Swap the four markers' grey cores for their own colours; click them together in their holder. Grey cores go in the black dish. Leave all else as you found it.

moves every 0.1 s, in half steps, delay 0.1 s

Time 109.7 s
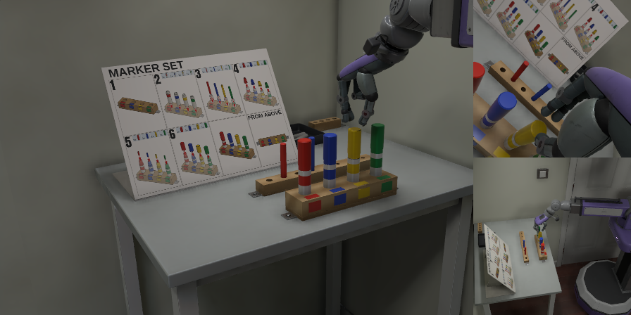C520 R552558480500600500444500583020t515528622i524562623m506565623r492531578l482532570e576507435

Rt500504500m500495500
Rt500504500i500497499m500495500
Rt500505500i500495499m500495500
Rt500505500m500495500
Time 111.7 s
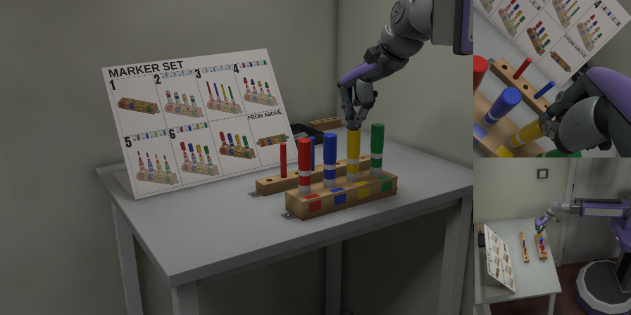C520 R552561480500600500444500583000t516547620i523552620m506549621r492529569l484530559e576510435

R502484501t504523487
R500482500t502514492i499495498m500496496r500500501l500500502
Rt500494499i501509501m500512500r500500503l500501505
Rt499479502i502519503m501517501r499502509l499502510
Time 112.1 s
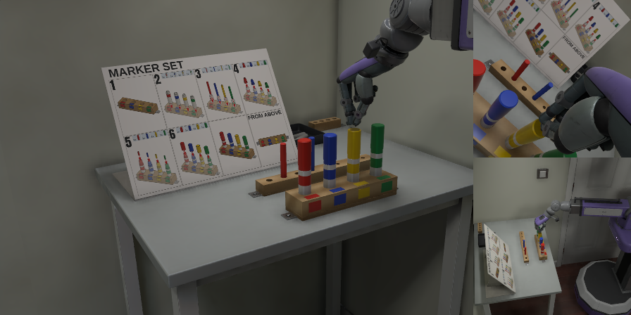C520 R552559480500600500444500583000t516546620i523553621m507550621r492528568l483530559e576508435

Rt499478502i500515502m501519502l499501507
Ri499511500m500513501
Ri499504500r500501502l500501502
Rr500501502l500501502
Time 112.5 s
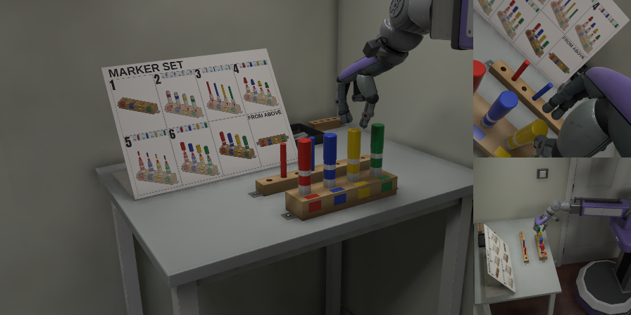C520 R552559480500600500444500583030t515525622i524570623m507570623r491530576l482531567e576508435

Rl500501504
Rr500501501l500501503
R503502499
R502516501
R500532500
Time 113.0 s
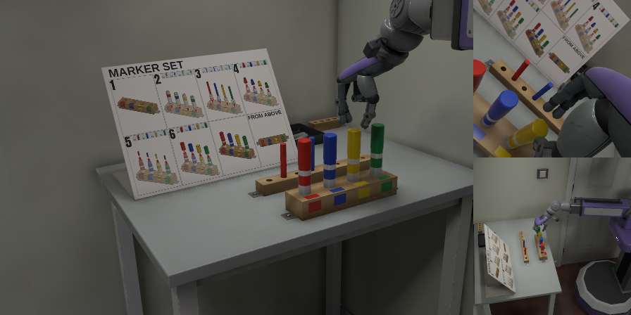C520 R552559480500600500444500583033t515523622i524571623m507572623r491531579l482532571e576508435

R500542500
R500542500
R502532501
R501518498
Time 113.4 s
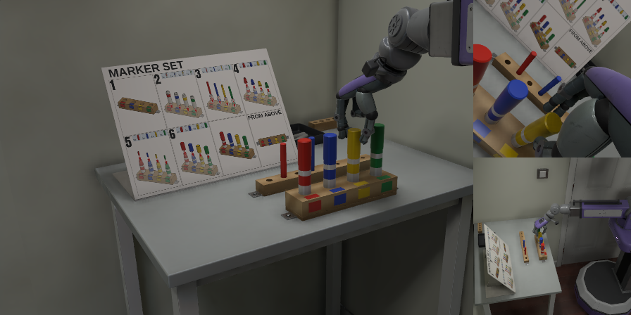C520 R551568481500600500444500583033t515523622i524571623m507572623r491532579l482532571e575514435

R501508498
R501502498
hold
Rt500502500i500496500m500499500
Rt500505500i500493500m500495500
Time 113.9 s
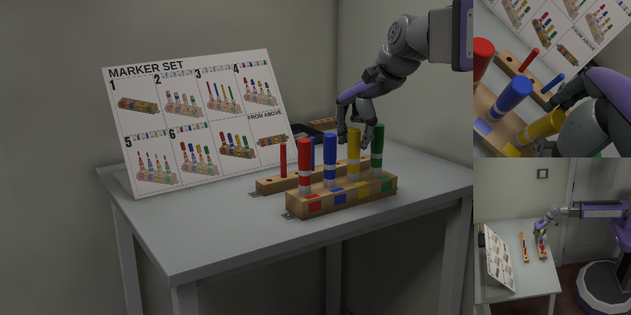C520 R551570481500600500444500583033t515523622i524571623m507572623r491532579l482532571e575516435

Rt500508500i500493500m500492500
Rt500510500i500492499m500490500
Rt500504500i500494499m500495500
Rt501504498i500496499m500498499r500500499
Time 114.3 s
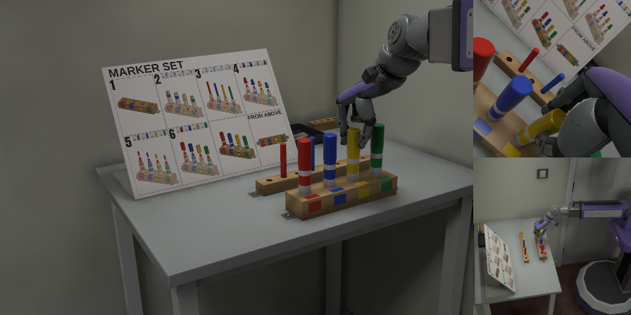C520 R551570481500600500444500583020t515529622i524564623m507565623r491532579l482532571e575516435

Rt502516493i499492498m499494496r500499496l501499497
Rt503527488i498487496m499488494
Rt504529487i497485496m499487494r500499496l502499496
R503490499t504527488m499487494r500499496l502500496
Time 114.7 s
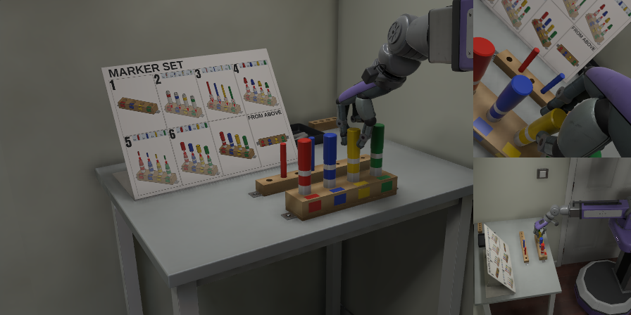C520 R551570481500600500444500583017t515531621i524562623m506563622r491531576l482532568e575516435

R503484499i497484495r500499496l502500496
R501486498r500499496l501499496
Rr500499496l501499496
hold
